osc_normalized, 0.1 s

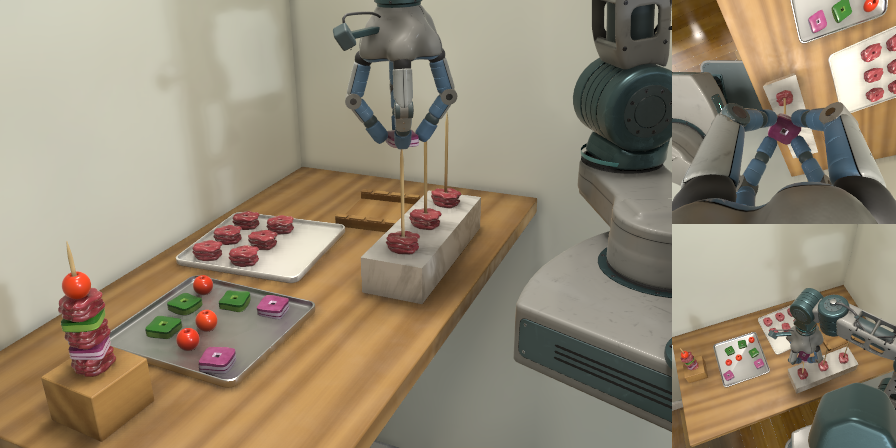R 366 138 233, 0 0 -100, 71 -70 0, 34, tips 0 -26 158, 27 0 157, 0 27 158, -27 0 157. Base. Camera -252 828 507, 68 -62 -40, -69 -72 -5

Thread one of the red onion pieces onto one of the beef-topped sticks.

[0.003, 0.000, -0.063, 0.000, 0.000, 0.000, 0.75, 0.000, 0.000, 0.000, 0.000, 0.000, 0.000, 0.000, 0.000, 0.000, 0.000, 0.000, 0.000, 0.000, 0.000, 0.000]
